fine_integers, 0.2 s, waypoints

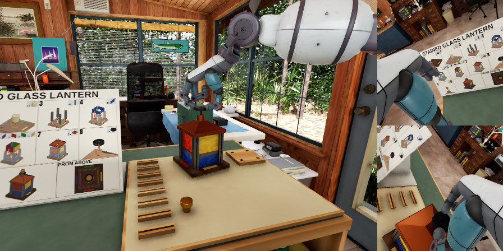R 798 -360 200, 0 2 -100, 92 39 1, 20, tips 24 30 134, 25 85 135, 8 56 79. L 740 171 348, 0 0 -100, -100 0 0, 119, tips 22 14 152, 30 -130 154, 6 -130 154. Base. Camera 319 20 311, 79 -55 -26, -57 -82 0
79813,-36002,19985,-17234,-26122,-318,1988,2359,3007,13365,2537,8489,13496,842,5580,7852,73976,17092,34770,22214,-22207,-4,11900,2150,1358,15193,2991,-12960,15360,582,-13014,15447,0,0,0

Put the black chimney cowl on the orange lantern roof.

79809,-36013,19797,-17239,-26124,-318,524,2479,4874,12585,2847,6704,12719,844,5584,7846,73995,17042,34814,22213,-22208,-4,11900,2150,1358,15193,2991,-12960,15360,582,-13014,15447,39,43,7
